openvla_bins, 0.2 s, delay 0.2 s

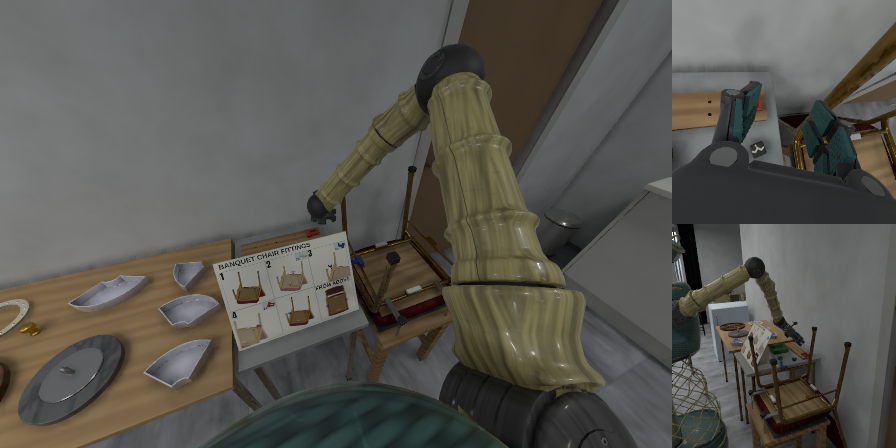R -53 -35 994, 1 11 99, 100 0 -1, 66. Camera 1520, 0 -76 -65

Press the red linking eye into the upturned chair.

121 127 133 132 151 146 150
